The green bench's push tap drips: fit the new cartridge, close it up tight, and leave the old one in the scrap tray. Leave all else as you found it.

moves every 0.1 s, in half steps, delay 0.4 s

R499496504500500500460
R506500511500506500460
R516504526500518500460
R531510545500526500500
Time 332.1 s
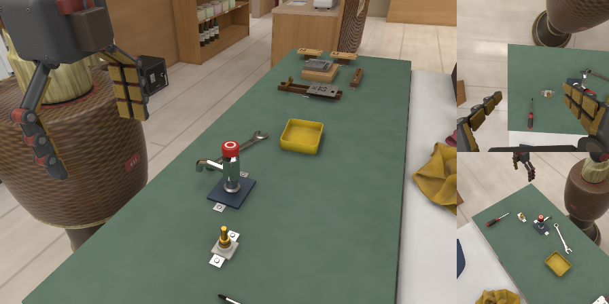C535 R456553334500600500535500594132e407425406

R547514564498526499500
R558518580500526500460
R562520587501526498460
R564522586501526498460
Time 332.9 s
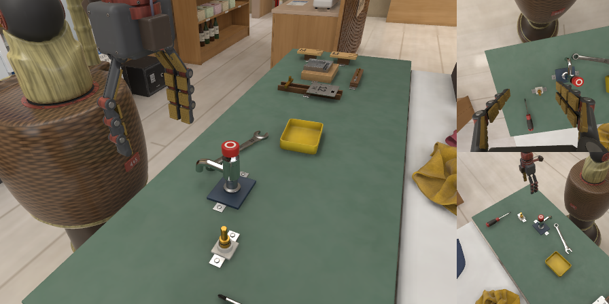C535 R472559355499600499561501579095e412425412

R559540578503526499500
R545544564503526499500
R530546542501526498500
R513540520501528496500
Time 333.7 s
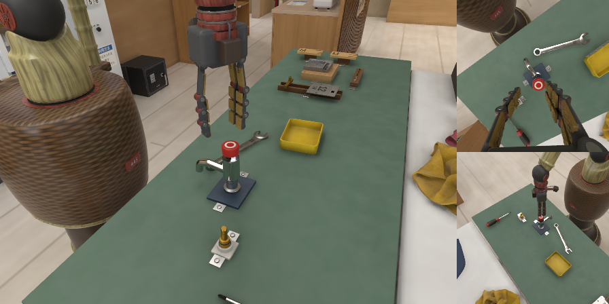C535 R494575383499600499587501550058e427431415

R498500499
hold
hold
hold
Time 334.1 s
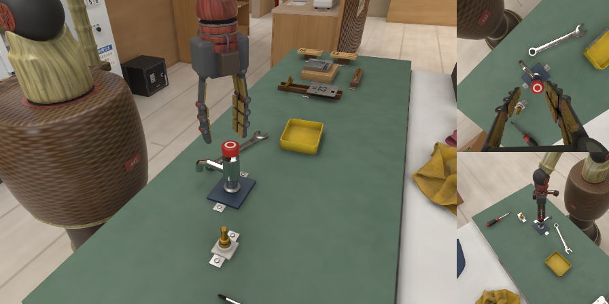C535 R494578383500600500591500542058e429432414

hold
R498496499
R496494499
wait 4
R507500503
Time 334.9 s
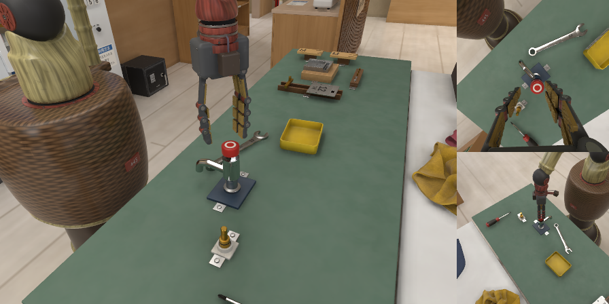C535 R494578382500600500591500542058e429432414

R516506504
R514520503
R506532500
R500534500
R498526499501502498466
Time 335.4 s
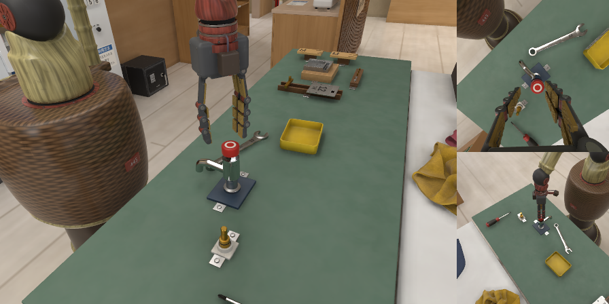C535 R495578383500600500591500542058e430432414

R498514499
R497506501
hold
hold
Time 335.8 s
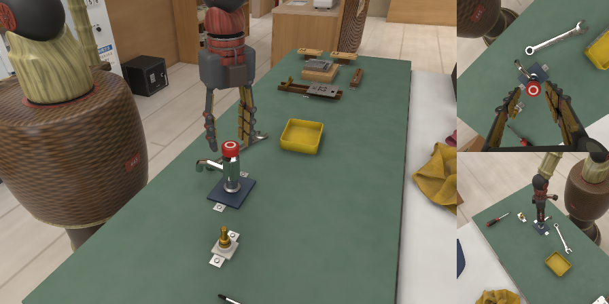C535 R497585383500600500591500542058e435436412

hold
hold
hold
R496492499
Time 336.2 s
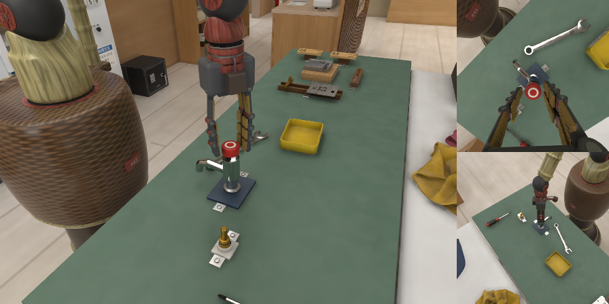C535 R497587383500600500591500541042e436436411

R496488499500502500500
R496480499500514500500
R496476499500528500500
R498474499500536500500
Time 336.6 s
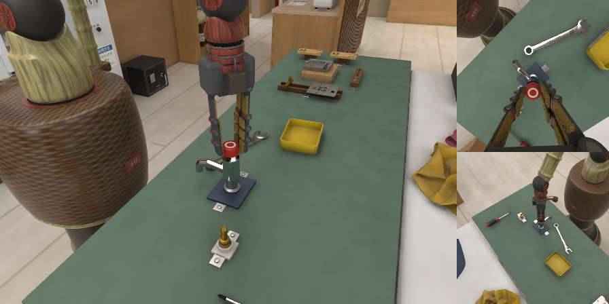C535 R497587383500600500591500541036e436436411

R499472497500538500500
R494472489500538500500
R483474478500536500500
R471480460500536500500
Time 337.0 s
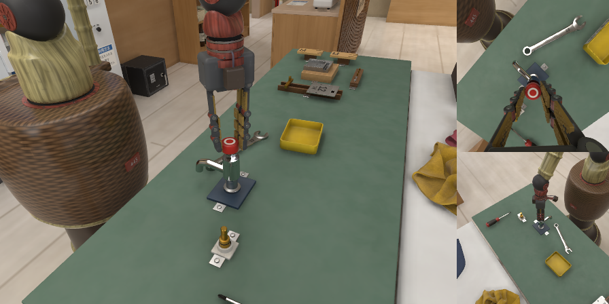C535 R496583383500600500596500529035e433434412

R462486444500538500500
R456492433500538500500
R451498429500536500500
R449500428499536502500
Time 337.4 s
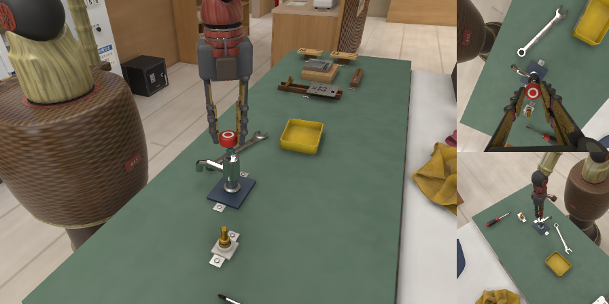C535 R495578380500600500600500503035e429432412

R451504429499538502500
R455514430497538501500
R457530435497536501500
R465550449497536501500
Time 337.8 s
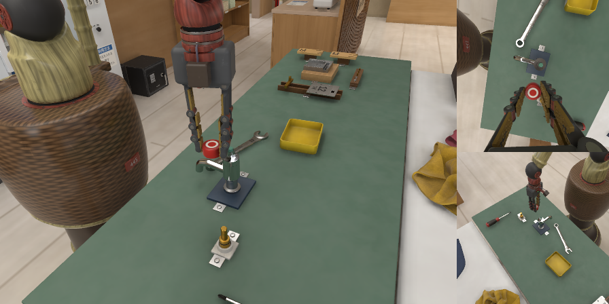C535 R487577368501600501598499479035e426432408

R476566464497536501500
R486578481498536499500
R494580493498538499500
R498578499498538499500
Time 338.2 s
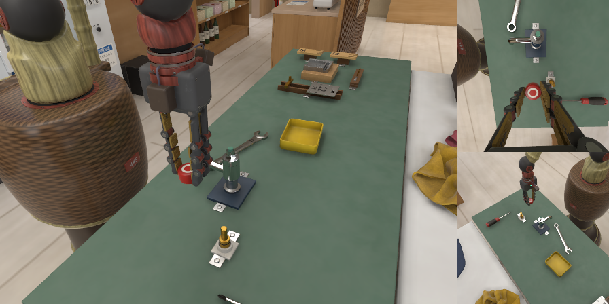C535 R477582352500600501587500451035e426435398

R499574504498536499500
R500560504498536499500
R500546504498534499500
R499530502500522500500
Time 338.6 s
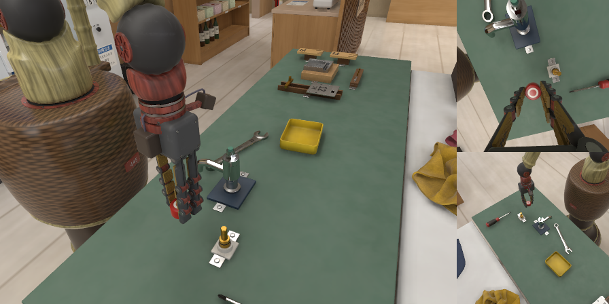C535 R474598348500600500571500429035e433444390

R497524503500508500516
R499514502
R499508502
hold
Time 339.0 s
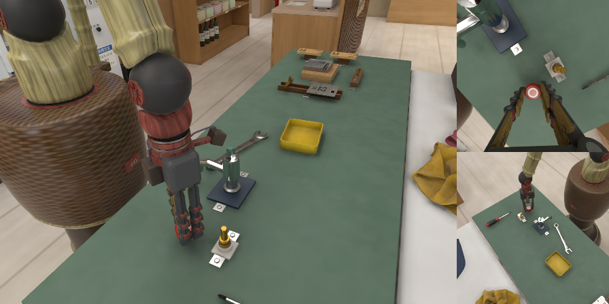C535 R474611348500600500551500414035e438450385

hold
hold
R499498502
hold
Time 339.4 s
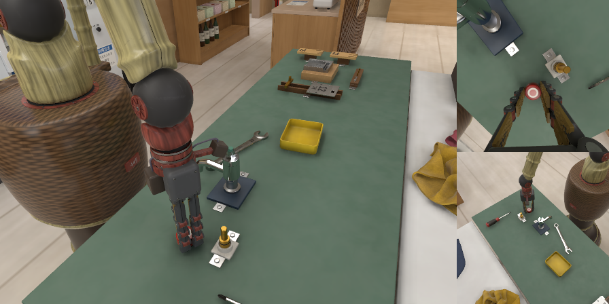C535 R474614349499600500550500413040e439452384

hold
R499496502
hold
R499496504
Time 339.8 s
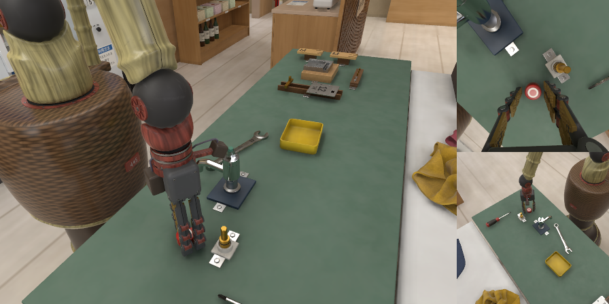C535 R474614348500600500550500413052e439452384

R500496504
hold
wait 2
R497482501
R497468501501502498500
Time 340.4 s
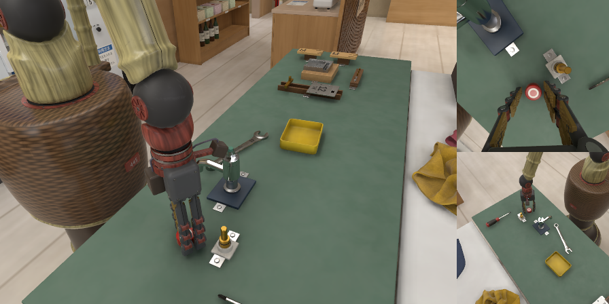C535 R474614349500600500550500413052e439452384

R499450502499510497500
R496440505500518500500
R499422504499522502500
R501412503500522500500
R504404510500522500500
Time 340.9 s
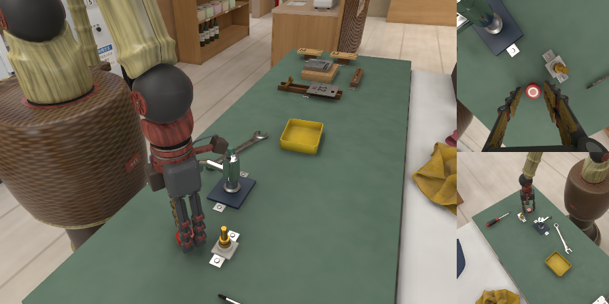C535 R475610349500600500549500413052e436449386

R510406523502522501500
R528420544502522501500
R541444564502522501500
R550468580499522502500
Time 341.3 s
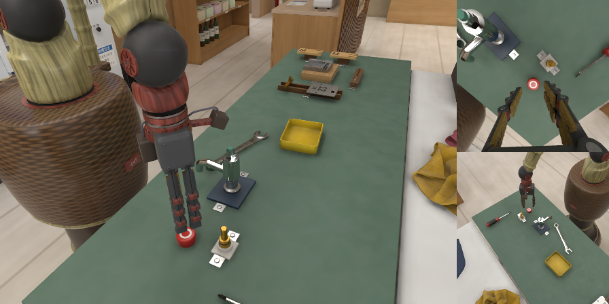C535 R475594349501600499535499406052e428439395

R552486586500522500500
R554494586502522501500
R552500586503522499500
R548510578501522498500
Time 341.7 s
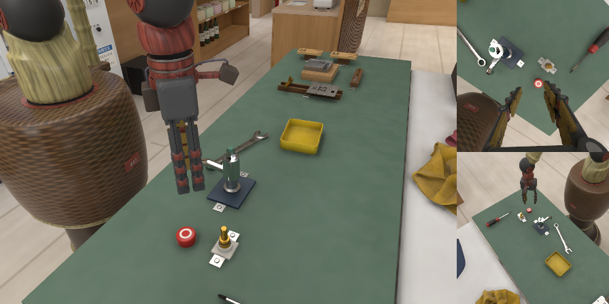C535 R481580359500600500520499402052e426433405

R540522566501522498500
R525536540503522499500
R507544514503522499500
R497546501503522499500
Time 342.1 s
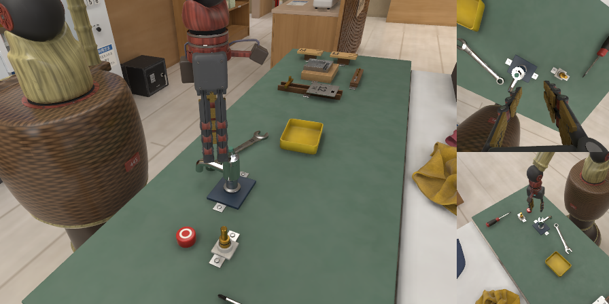C535 R492580376499600499504499400052e430433412

R497538497501522498470
R496524499501514498500
R498510499
hold
